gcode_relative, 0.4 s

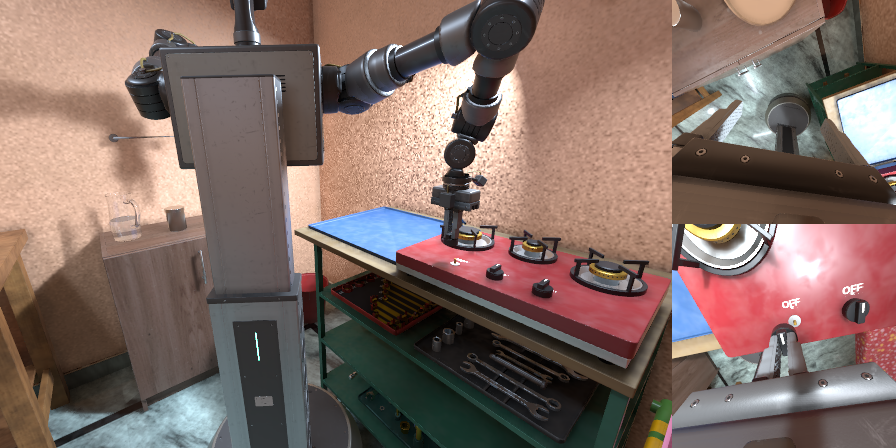R -43 -511 159, 0 0 -100, -81 -59 0, 11. L 583 188 392, 0 0 -100, 0 -100 0, 110. Base. Camera -816 -188 436, 95 -2 -30, -3 -100 -2

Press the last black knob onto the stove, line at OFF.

T1 G91 G1 X-14.4 Y-0.2 Z-18.1 A-0.1 B0.4 C-0.1 S0.3
